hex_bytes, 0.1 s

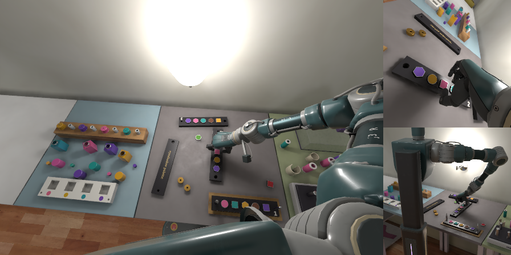R 126 706 298, -1 100 0, -98 -1 18, 22, tips 16 21 107, 17 72 108, 6 44 74, -10 40 66, -22 39 60. Base. Camera 752, 0 85 52, 100 0 0

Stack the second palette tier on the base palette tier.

7F88007FF7F98027E0C5D800800800800800800800800800800800800800800800800800800
